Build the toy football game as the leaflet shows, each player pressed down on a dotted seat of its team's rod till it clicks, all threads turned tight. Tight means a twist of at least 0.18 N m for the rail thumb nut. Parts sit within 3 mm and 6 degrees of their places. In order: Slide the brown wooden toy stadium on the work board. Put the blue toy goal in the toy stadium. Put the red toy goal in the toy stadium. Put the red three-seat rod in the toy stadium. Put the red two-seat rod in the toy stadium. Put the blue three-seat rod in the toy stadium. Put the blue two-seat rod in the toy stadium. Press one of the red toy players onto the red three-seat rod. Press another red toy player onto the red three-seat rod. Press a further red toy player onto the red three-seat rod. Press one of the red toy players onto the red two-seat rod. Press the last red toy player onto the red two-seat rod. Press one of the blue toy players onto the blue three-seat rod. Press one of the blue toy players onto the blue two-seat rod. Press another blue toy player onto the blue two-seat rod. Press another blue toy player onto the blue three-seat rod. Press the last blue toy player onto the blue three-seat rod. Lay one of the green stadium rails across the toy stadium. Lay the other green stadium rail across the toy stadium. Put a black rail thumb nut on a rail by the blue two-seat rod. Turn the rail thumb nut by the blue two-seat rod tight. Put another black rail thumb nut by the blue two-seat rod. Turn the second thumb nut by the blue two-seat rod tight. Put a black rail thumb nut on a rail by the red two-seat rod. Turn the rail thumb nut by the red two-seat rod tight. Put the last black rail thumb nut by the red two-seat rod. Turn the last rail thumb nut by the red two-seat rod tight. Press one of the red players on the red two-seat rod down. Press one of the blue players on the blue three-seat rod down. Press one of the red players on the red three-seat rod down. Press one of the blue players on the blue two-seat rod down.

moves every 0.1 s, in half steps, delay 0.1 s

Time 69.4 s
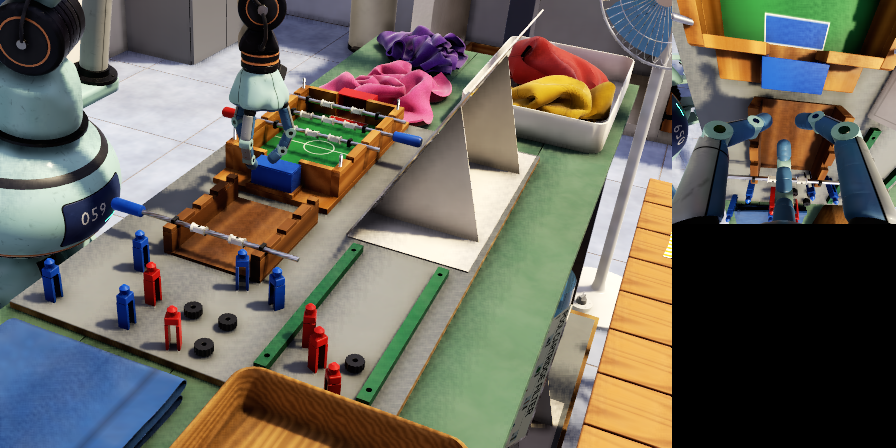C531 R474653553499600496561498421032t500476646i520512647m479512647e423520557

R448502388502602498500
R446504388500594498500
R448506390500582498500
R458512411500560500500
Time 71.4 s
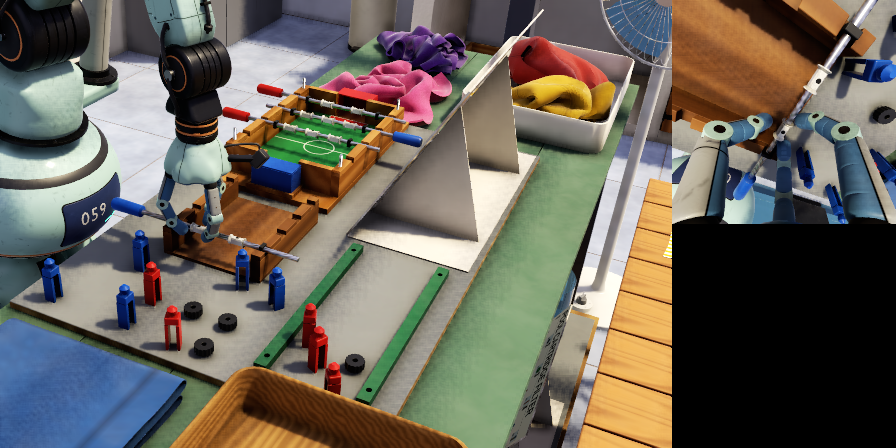C531 R456664516500600500459500409032t500476646i520512647m479512647e426524542

hold
Rt500506502i495497501m505497501
hold
Rt500506501i494496499m505497500
Rt500509499i494497498m507496499
R500500500t500510498i491495497m508496498
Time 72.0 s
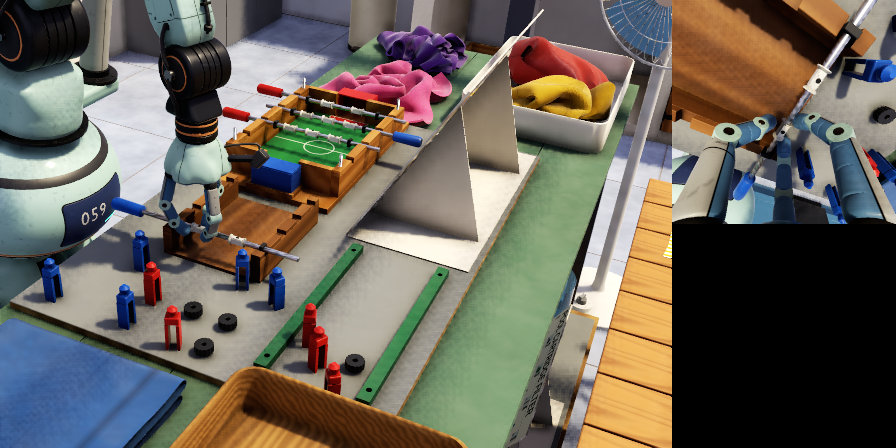C531 R456664516500600500459500409023t500482648i517510648m482510648e426524542

Rt500510497i491495496m508496497
Rt500510497i490494496m510495496
Rt500513495i490494495m511495495
Rt500513494
hold
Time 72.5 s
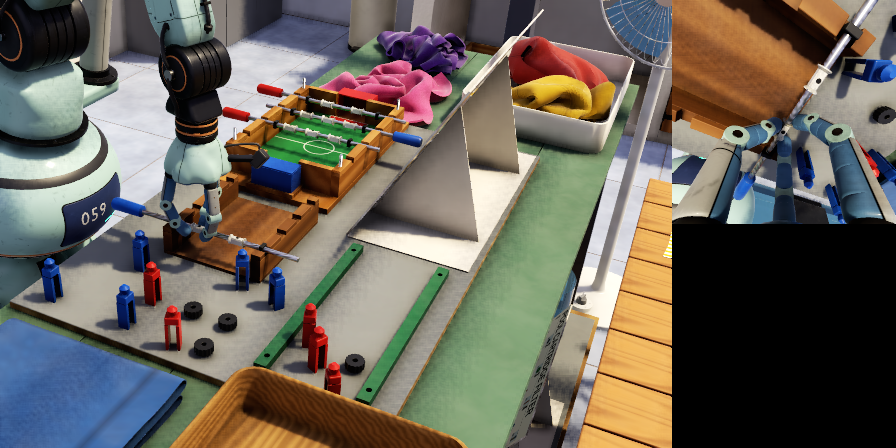C531 R456664516500600500459500409017t500490648i516510648m483511648e426524542

hold
hold
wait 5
R500488500
R500476500
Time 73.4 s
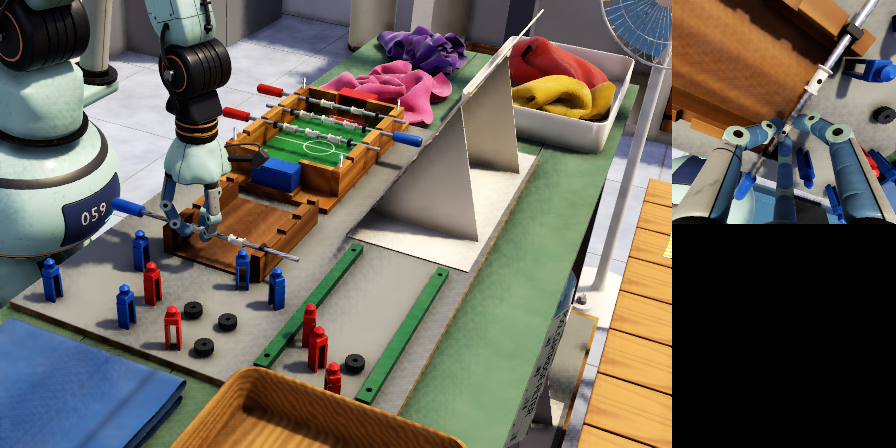C531 R456664516500600500459500409017t500490647i516511648m484511648e426524542

R500474500
R500476500
R500486500
hold
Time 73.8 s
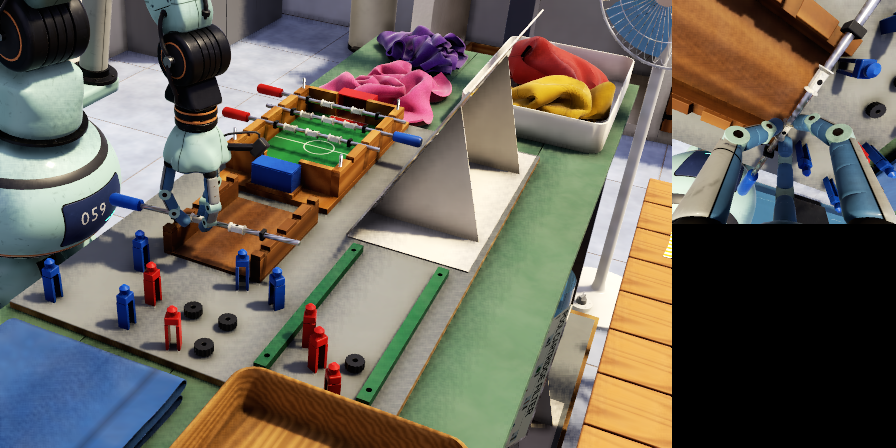C531 R456659516500600500459500409017t500490647i516511648m483512648e422521544

R500500500500500502500
hold
hold
R507474511
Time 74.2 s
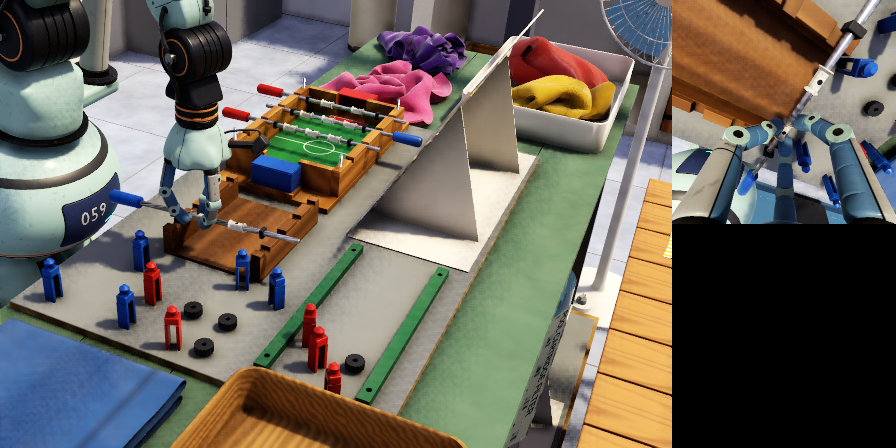C531 R456658516499600499459499409017t500490647i516511648m483512648e421521545

R514450525500496500500
R527456546500472500500
R538478559500448502500
R538490559502438502500
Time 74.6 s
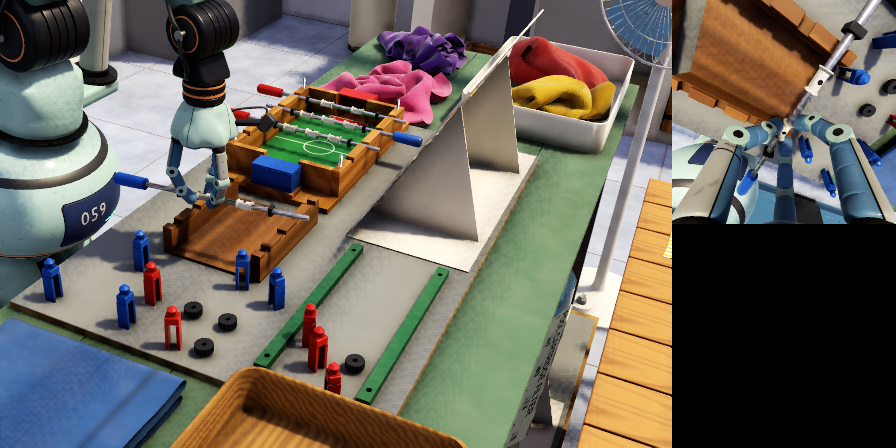C531 R460651523499600499472499404017t500490647i516511648m483512648e416518551

R534494555502432500500
R529496548500432500500
R529496546500430502500
R527498542502432502500
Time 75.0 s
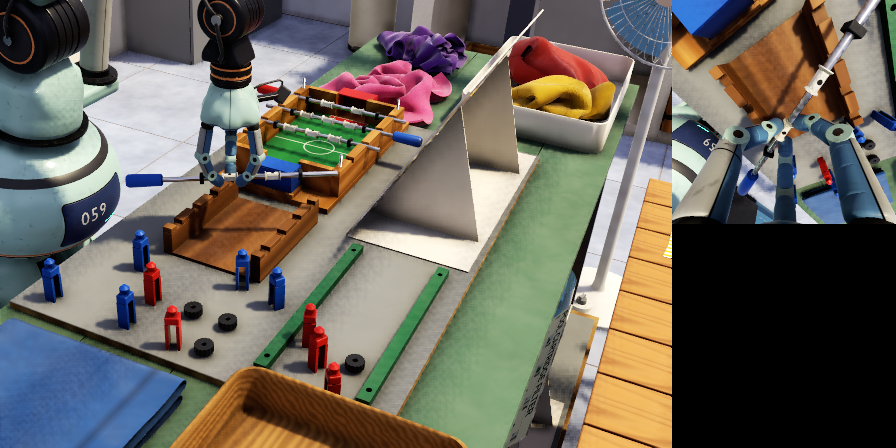C531 R467649533499600498516498401017t500490647i516511648m484512648e417518553

R525500540502432500500
R523500540500432500500
R523500540500432500500
R523500538500432500500
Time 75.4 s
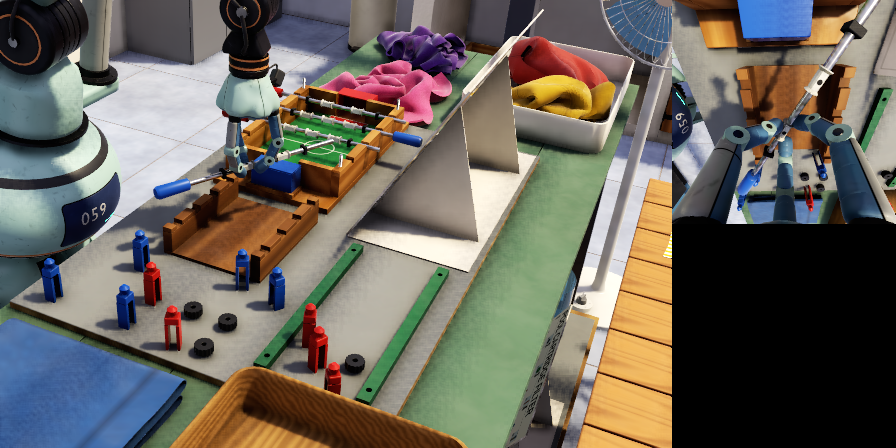C531 R473649542499600497563499422017t500490647i516511648m484512648e419519554

R524498536500432500500
R524498536500432500500
R521500538500432500500
R521500538500432500500
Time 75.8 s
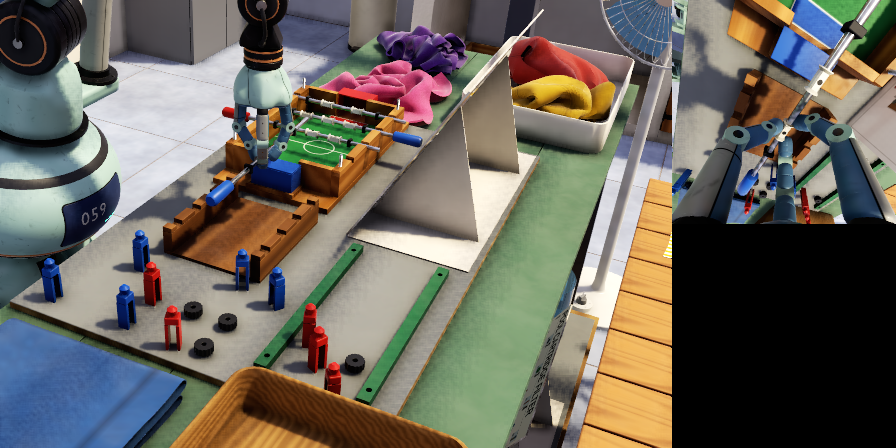C531 R478649550500600497593499463017t500490647i516511648m484512648e422519556

R523500538500432498500
R523500538500432498500
R525500540498432498500
R525500540498432500500
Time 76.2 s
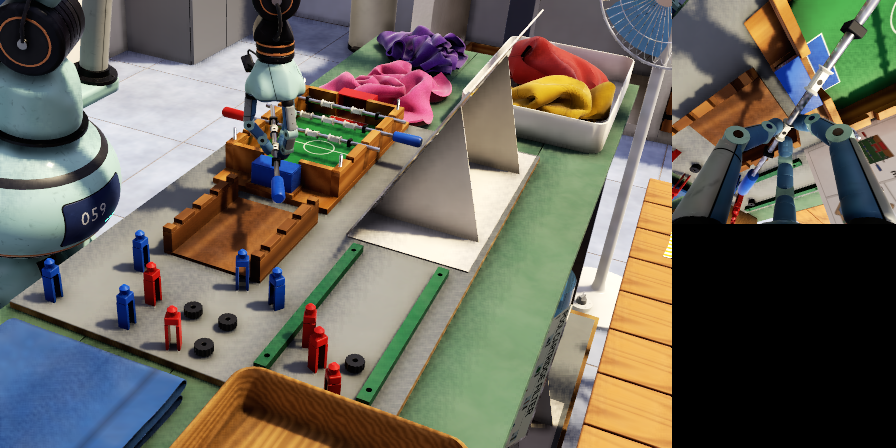C531 R483649558502600497599498514017t500490647i516511648m484512648e424520558

R525500542500432500500
R527500544500432498500
R529502548500432498500
R533504550500436500500
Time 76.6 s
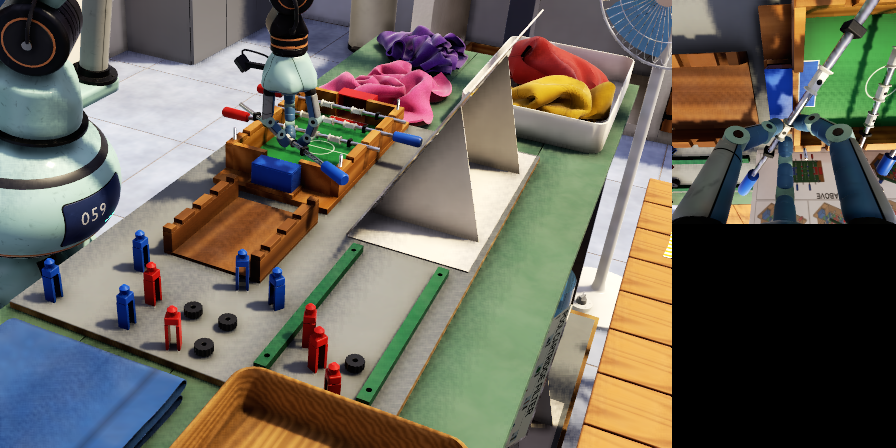C531 R488649568504600498579498561017t500490647i516511648m484512648e428522560

R532506552500442500500
R531510548502456498500
R525516540502472498500
R514528523
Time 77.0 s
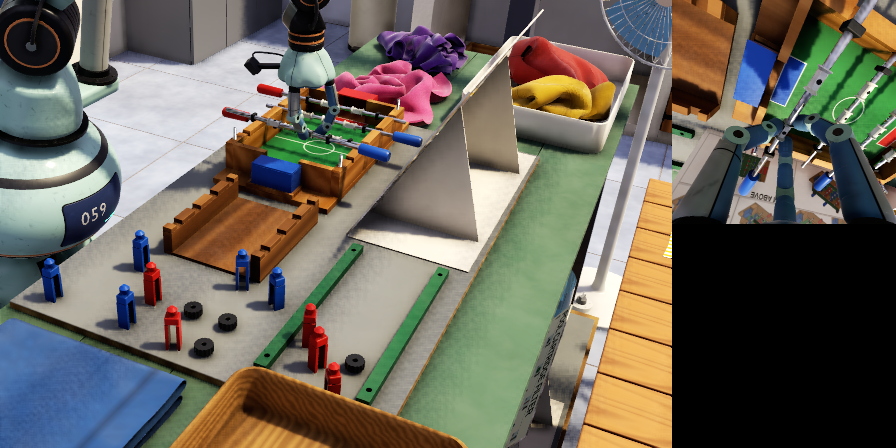C531 R495651579505600500547498588017t500490647i516510648m484512648e434525564

R505540508
R500528500500500500500
hold
hold
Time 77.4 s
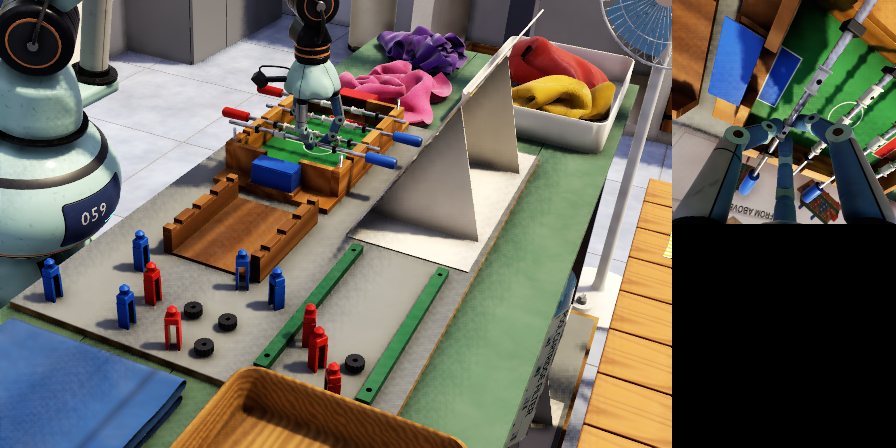C531 R497657582505600500542498591017t500490647i516510648m484512648e440528566

hold
R500504500500502496500
R500506500502504496500
R500510500
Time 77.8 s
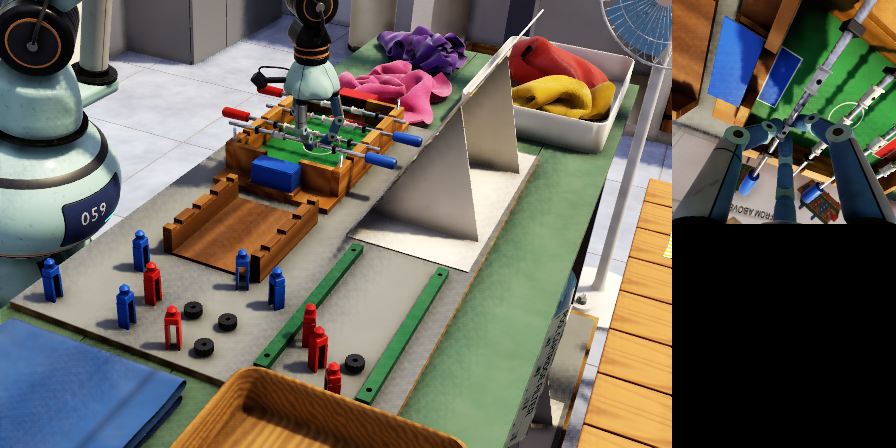C531 R497658582506600501543497590017t500490647i516510648m484512648e440528566

R502516498
R502516500500500498500
R500514500
R498508500
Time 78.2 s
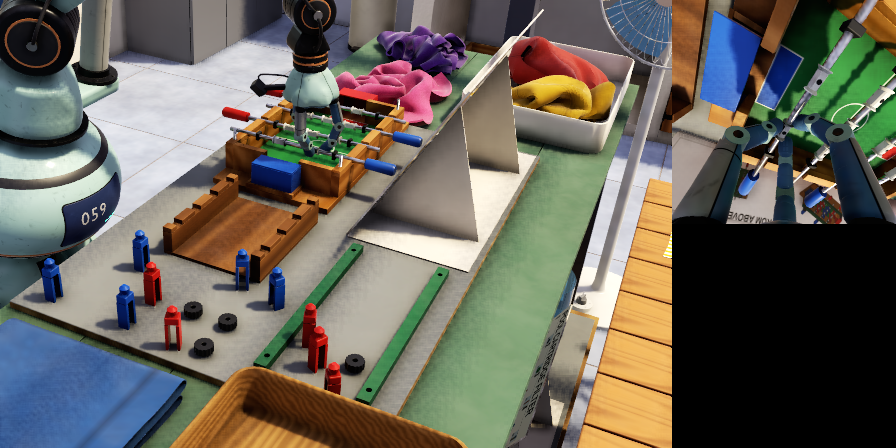C531 R497661582507600501543496590017t500490647i516510648m484512648e442529566

hold
hold
R500502500t500502499i495496498m502498499
Rt500499500i499500500m501500500
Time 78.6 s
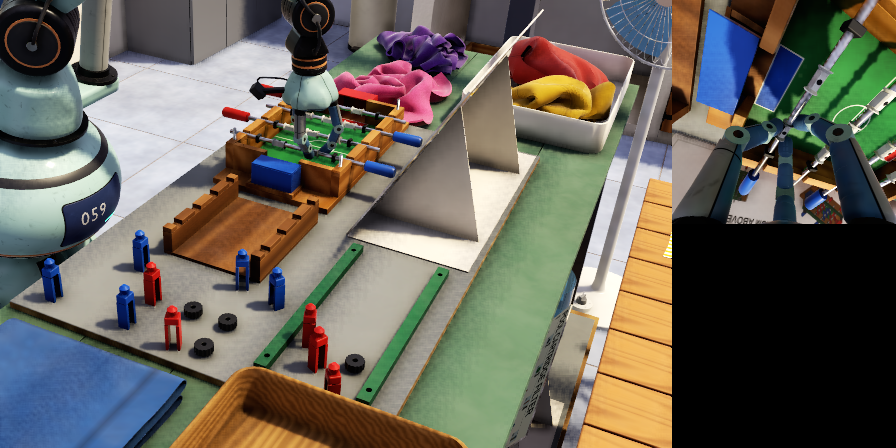C531 R497662582507600501543496590017t500491647i516511648m484512648e442530566

Rt500498500i502501500m498501500
Rt500496500i504502500m497502500
Rt500486500i508504499m492504499
Rt500483499i510505498m490504498
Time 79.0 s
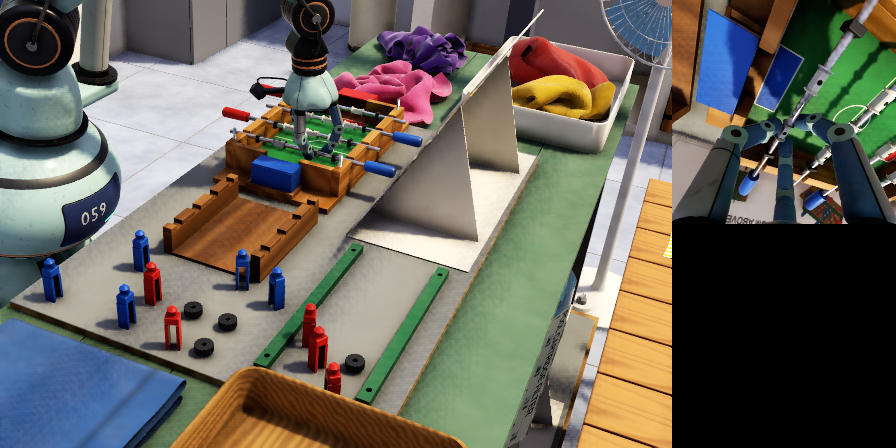C531 R497662582507600501543496590022t500488647i518512648m482513649e442530566

Rt500488499i504502499m496501498
Rt500496499i500499499m500498499
Ri498498500
hold
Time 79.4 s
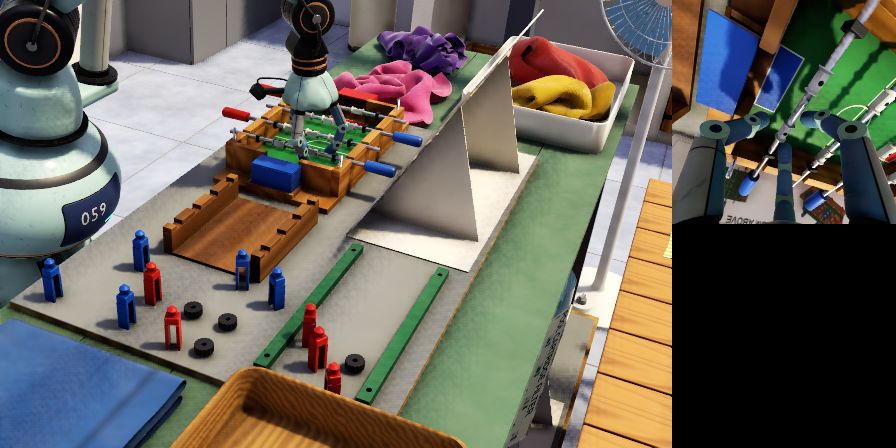C531 R497662582507600501543496590040t500473646i524515647m476515647e442530566

R500492500
R500480500
R500472500
R500472500
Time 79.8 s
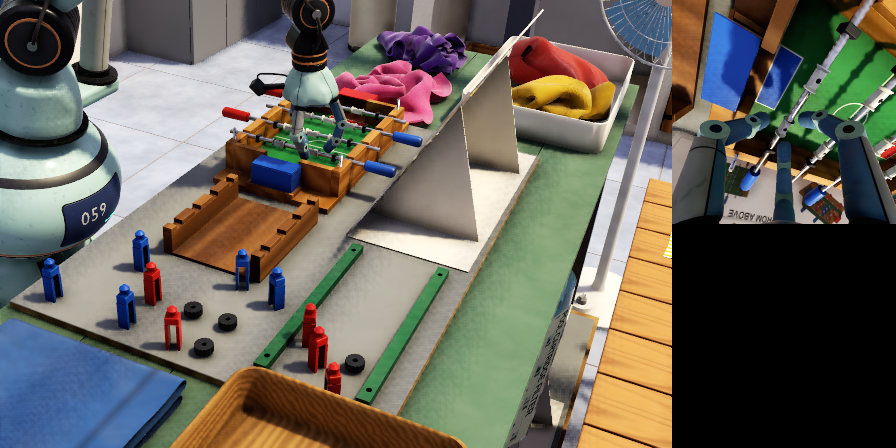C531 R497659582507600501543496590038t500473646i524514647m476514647e441529566

R500480500
R500490500
hold
R500500500
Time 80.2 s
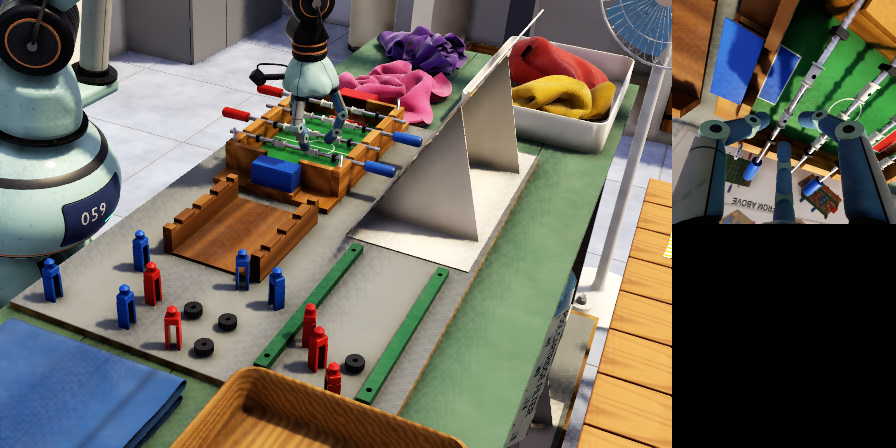C531 R497656582507600501543496590038t500473646i523514647m476514647e438527565

hold
R493494487500502500500t500504500i496497500m505497500
R480484465500508502500
R464480435500514502500t500504500i495497500
R450484408500522502500t500500501i499500499m501499499
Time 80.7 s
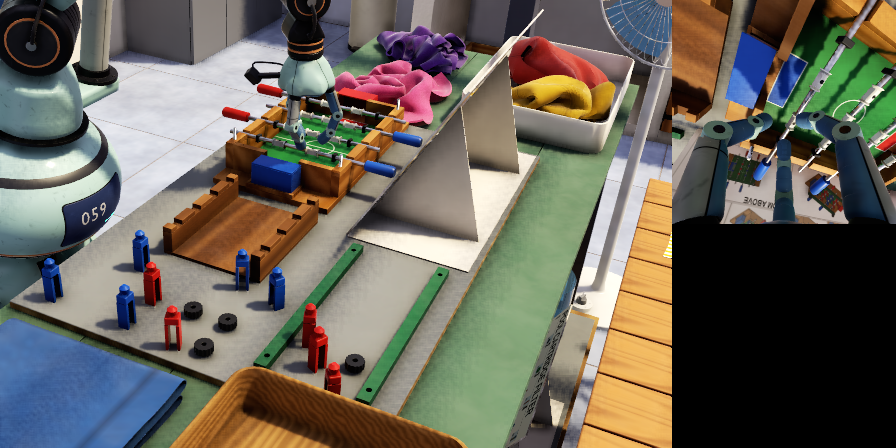C531 R493653574507600501548496588030t500477646i520511647m481511647e433524562

R440492391500528502500t500504499i494497498m506497498
R436496385498534504500t500503500i498499500m501499500
R438498385498538504500t500505498i494497498m505497498
R438500383500540504500t500499501i501501501m499501501
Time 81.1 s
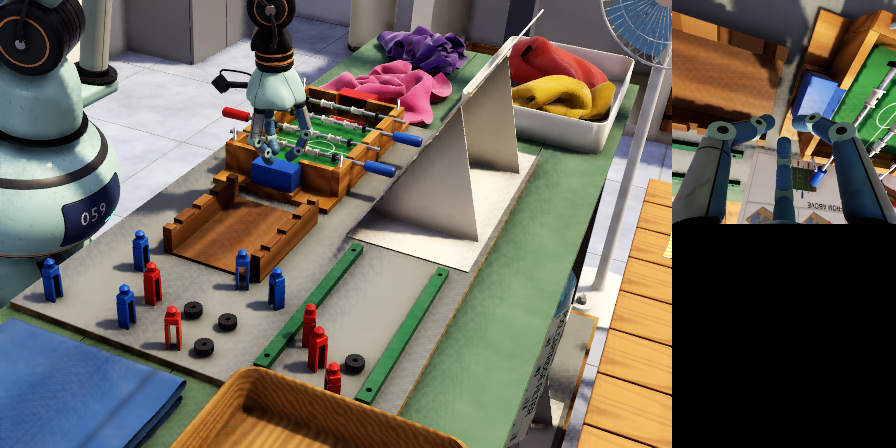C531 R482652553505600500565496576023t500480646i517510646m483510646e425521557

R438500385500540504500t500499501m499501501
R436500383498544504500t500499501
R436500383498544504500
R436500381500542504500
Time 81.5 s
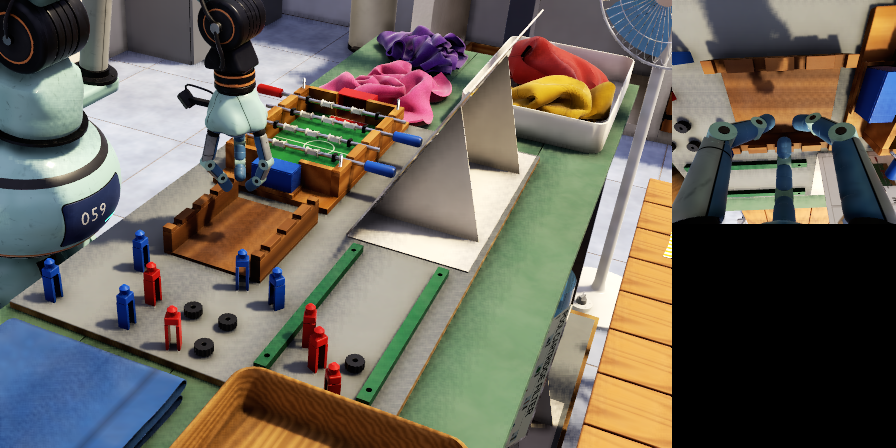C531 R468652528504600500585497552024t500479647i517510646m483510647e419519551

R436502381500540506500
R438502383500538506500
R438504385500534504500
R442506390498528502500
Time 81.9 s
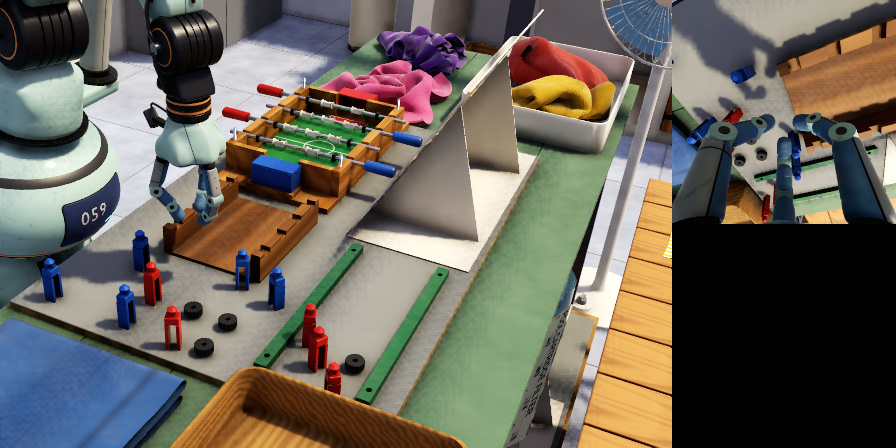C531 R453652500501600501597499522024t500480647i517510646m483510647e418521542

R450512408498522504500
R463520433498514504500
R479518460498506502500
R491510483
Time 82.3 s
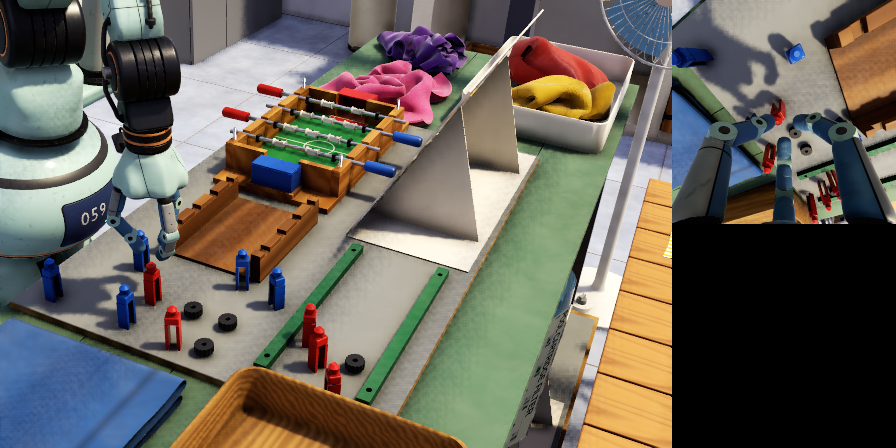C531 R445655486500600501599500511024t500480647i517510646m483510647e419523534

hold
R500500500
hold
R500508500500502500500
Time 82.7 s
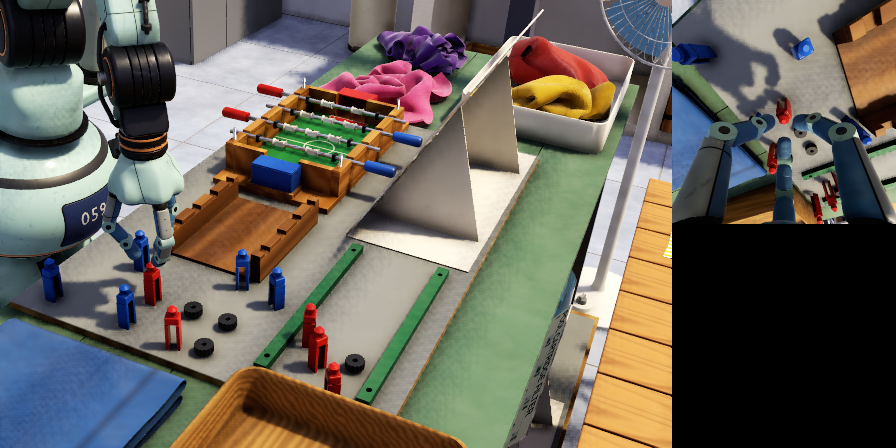C531 R444655485500600500599500511024t500480647i517510646m483510647e419524533

R500520500
R500526500
R500526500
R500520502
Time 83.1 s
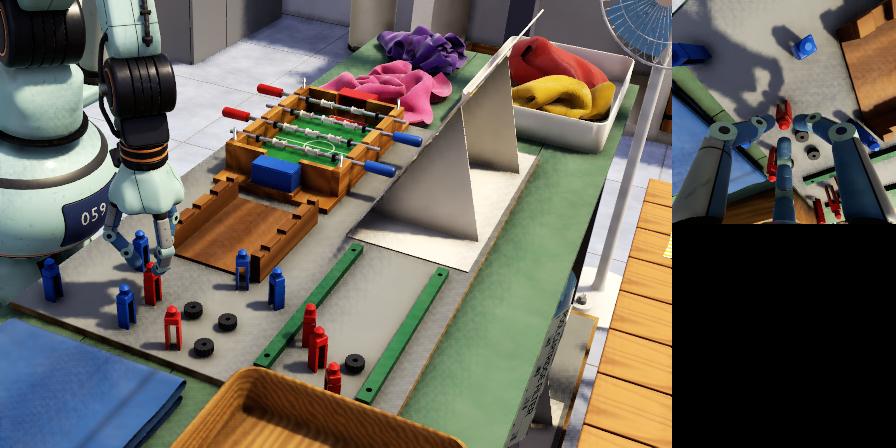C531 R444660485500600500599500510024t500480647i517510646m483510647e421526530

R500508500
hold
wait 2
Rt500505500i496497500m504497500
hold
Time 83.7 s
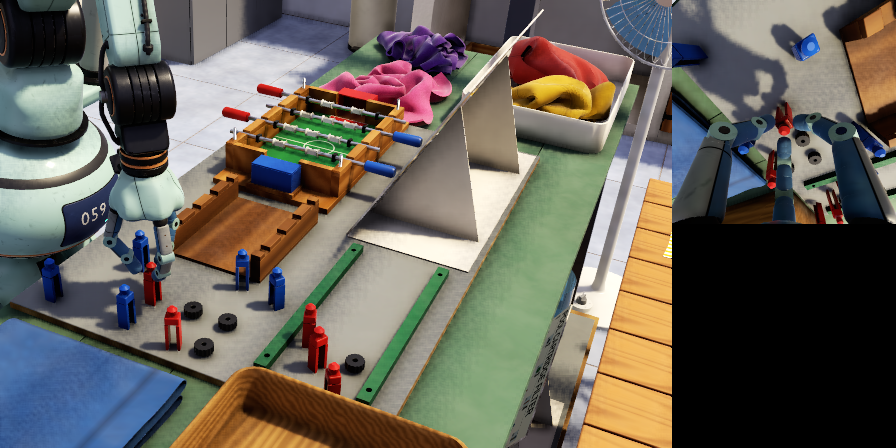C531 R444661485500600500599500510024t500480647i517510646m483510647e422526529

Rt500505500i496497500m504497500
Rt500505500i495498500m505497500
Rt500505500i496498500m505497500
Rt500503500i498499500m503499500
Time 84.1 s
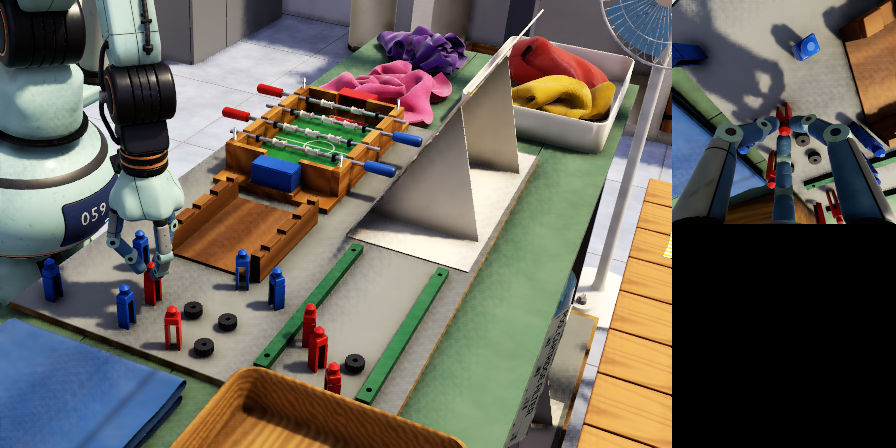C531 R444661485500600500599500510014t500486647i513507647m487507647e422526529

Rt500504498i495497497m506497497
Rt500506496i491495494m509495494
Rt500507496i490494494m510494494
Rt500510496i488494494m511493494
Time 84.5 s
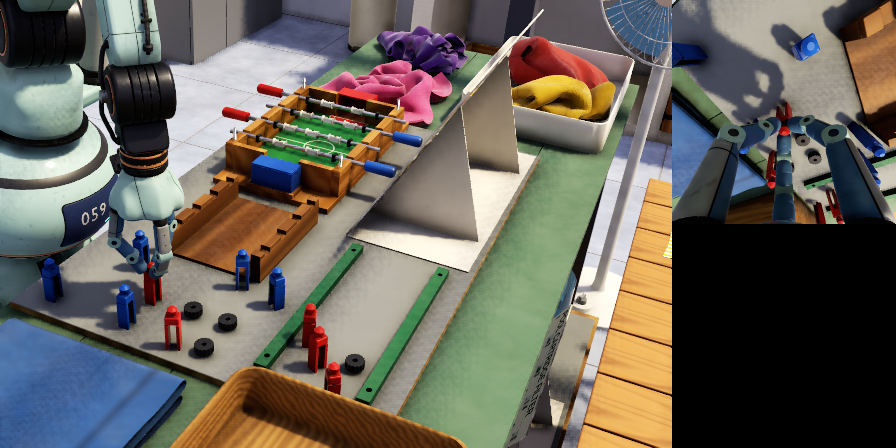C531 R444661485500600500599500510010t500487646i511506646m489506647e422526529

Rt500510495i488493494m513493493
hold
hold
R500480500
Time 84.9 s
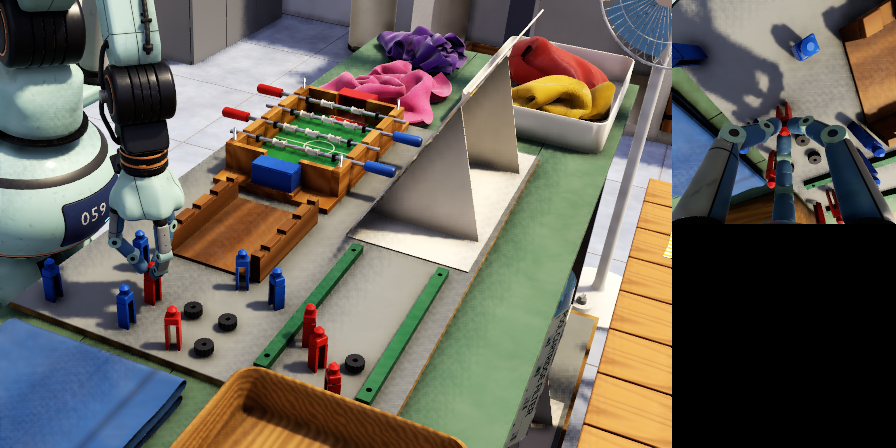C531 R444661485500600500599500510009t500488646i510506646m489506647e422526529

R502456504500494502500m513492493
R509434519500478500500t500509496
R517422539500460500500
R531428568500444500500t500510496m514492492
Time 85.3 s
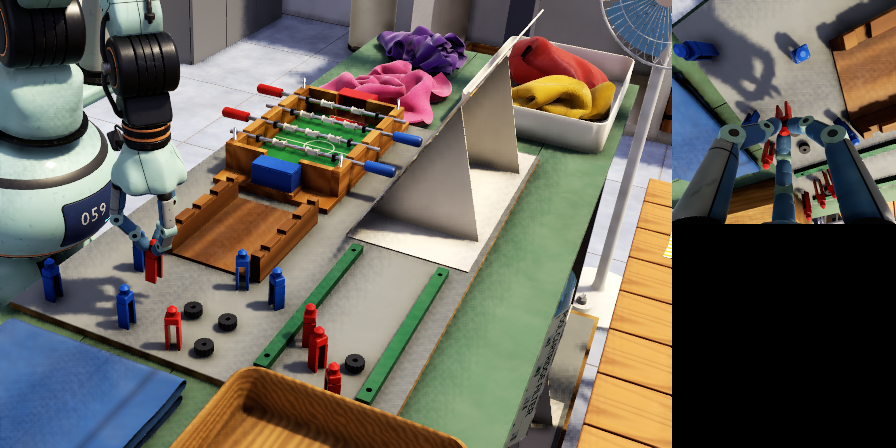C531 R446648489500600500597500526009t500488647i510506646m489506647e416521540

R542446593500432500500t500512494i487492492m516491490
R549466606500422500500t500513493i485491491m517490489
R550482610502414498500t500513493i484491491m518490489
R552494612502408498500m518490488
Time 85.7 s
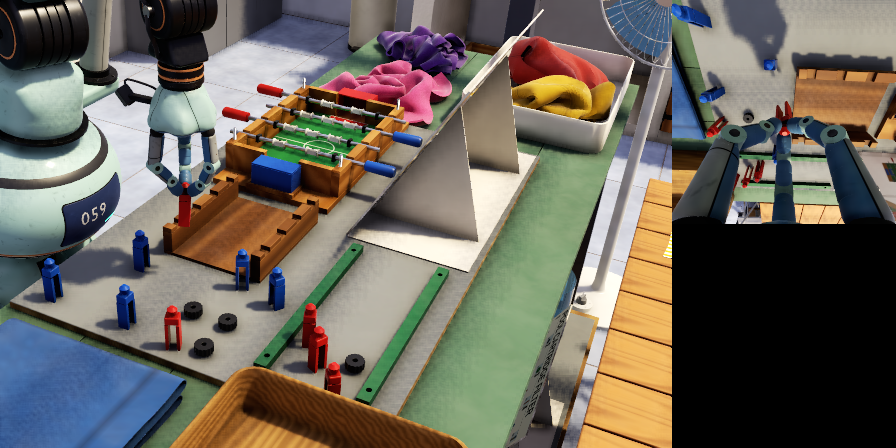C531 R456640511500600499567501574008t500489646i510506646m489506647e409516553

R552498614502404498500
R552500614502400498500
R550502610504400498500
R552502610504400498500
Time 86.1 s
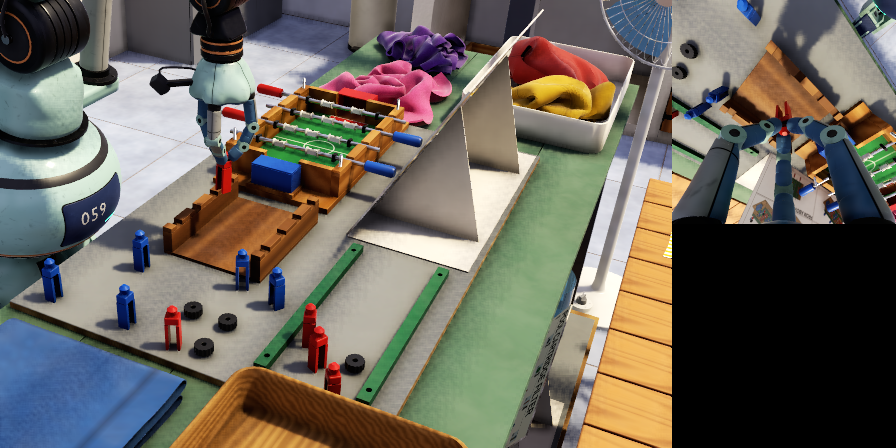C531 R466639532501600499510501600008t500489646i510506646m489506647e407515556

R552502610504400498500
R552500612504398500500
R552500612504400500500
R554502616504404498500
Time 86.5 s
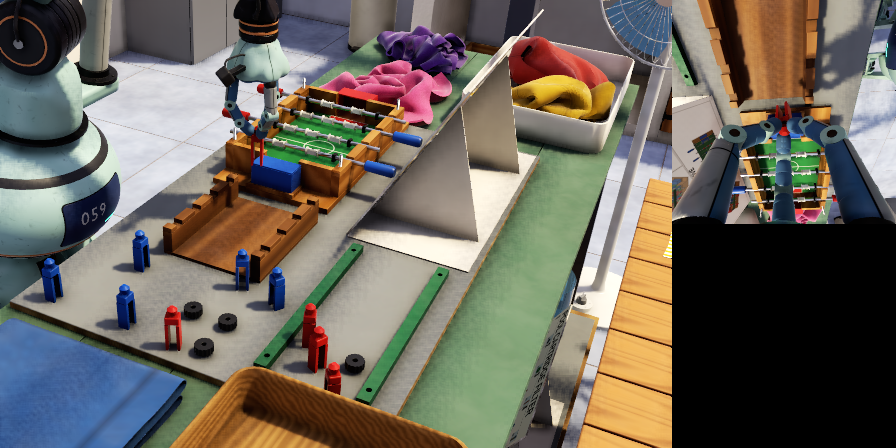C531 R477639556500600501439499579008t500489646i510506646m489506647e412516557

R554502614504408500500
R554502616504412500500
R554504616504420500500
R552508610504432500500
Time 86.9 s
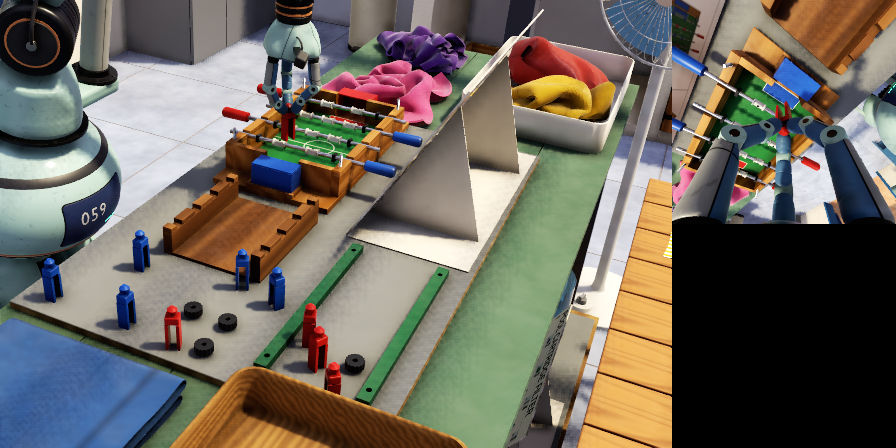C531 R488639581498600502403498524008t500489646i510506646m489506647e423520562

R547512602504444500500
R535520577504462500500i485490490
R521526544502480500500
R511520521502490498500
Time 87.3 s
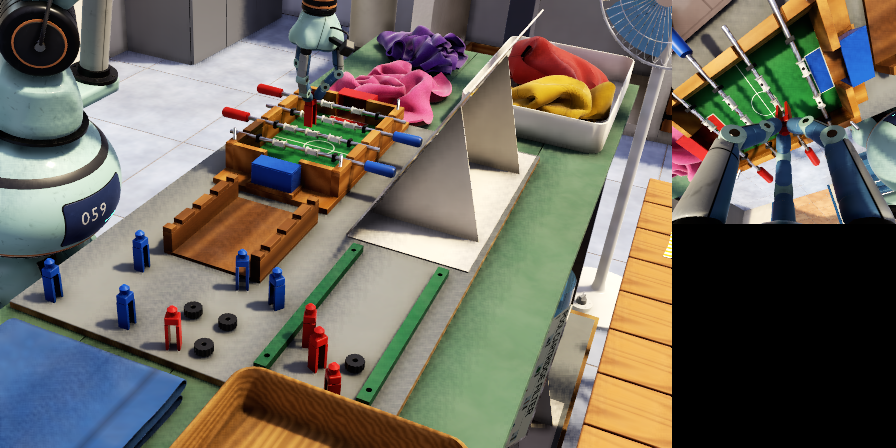C531 R496642599496600502401496488008t500489646i510506646m489506647e435525570

Rt500509496i490493494m514493492
hold
hold
R502502500
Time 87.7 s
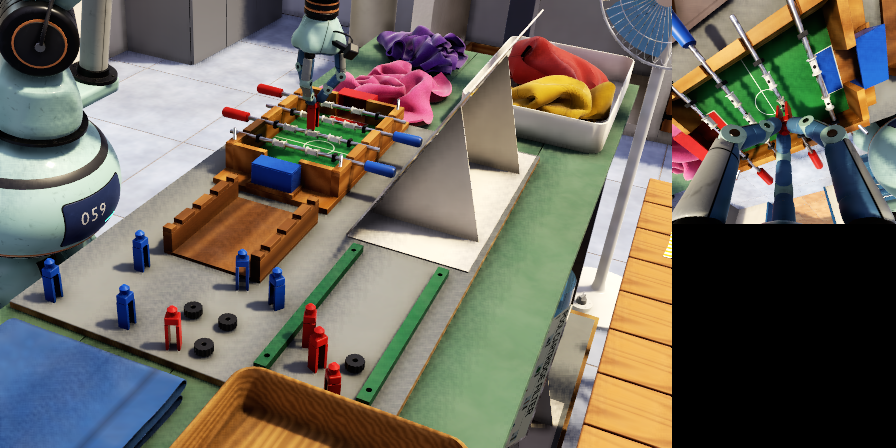C531 R497644601497600502401497485009t500488647i511506646m489506647e437527571

R502506502498500502500
R500514500
R500520500
R500526500
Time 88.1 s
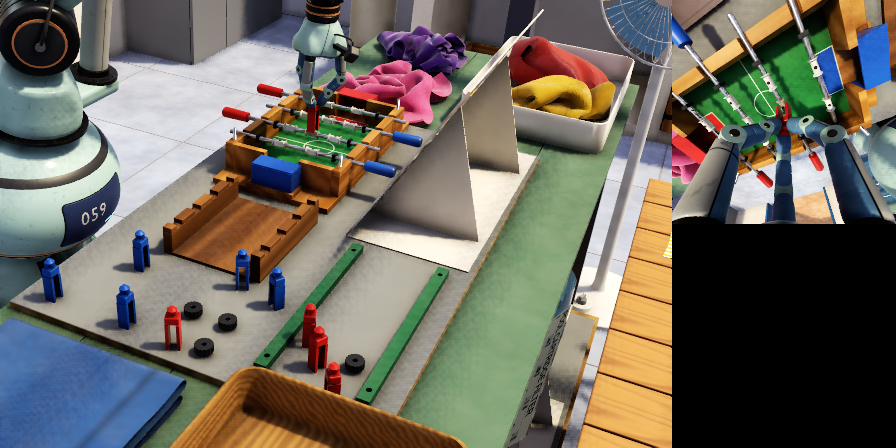C531 R497646601496600502401496485009t500488647i511506646m489506647e438527572

R500530500
R500532500
R500530500
R500524500
